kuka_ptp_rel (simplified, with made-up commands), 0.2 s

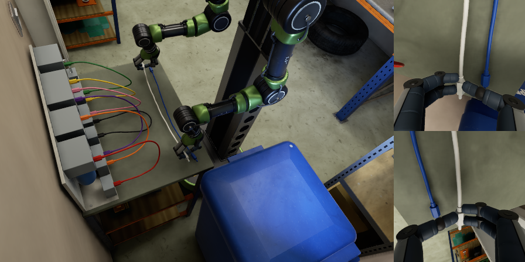R joints 7 -20 106 -9 -111 -1, 317 -286 41, 26 -17 -95, 96 -4 27, 5, tips 0 -10 126, 12 11 131, -12 12 131. L joints -3 -19 106 -6 -111 5, 329 242 41, 28 14 -95, -96 1 -28, 5, tips 0 13 126, 12 -9 131, -12 -10 131. Torso joints 754. Base. Camera 640 678 1084, -33 -42 -84, -89 43 14

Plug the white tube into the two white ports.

R: PTP_REL {A1 2.02, A2 -1.92, A3 5.61, A4 -0.95, A5 -0.54, A6 -10.37}
R: GRIP(0.0)
L: PTP_REL {A1 1.50, A2 -2.35, A3 5.63, A4 -0.69, A5 0.21, A6 -8.00}
L: GRIP(0.0)
